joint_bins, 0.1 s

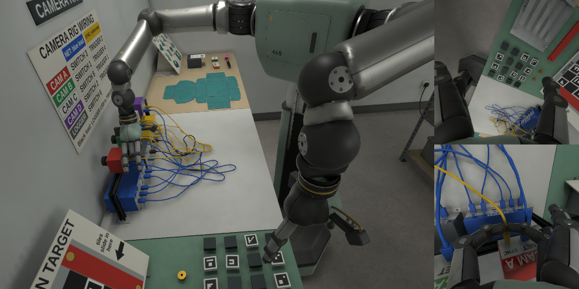R joints 91 62 -110 92 -56 4 77, 566 -366 165, 18 20 -96, 70 66 27, 0, tips 0 -11 130, 23 78 145, 0 7 131, -23 78 145. L joints 120 30 -131 80 -70 29 -69, 622 278 337, 1 0 -100, 90 -43 1, 126, tips 0 76 145, 23 -101 131, 0 -74 146, -23 -103 129. Torso joints 810. Base. Camera 923 345 791, -59 -52 -62, -63 78 -5

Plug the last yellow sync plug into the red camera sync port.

128 127 128 126 128 129 127 0 128 128 128 128 128 128 128 128 128 128 128 128 128 128 128 128 128 128 128 255 128 128 128 128 128 128 128 128 128 128 128 128 128 128 128 128
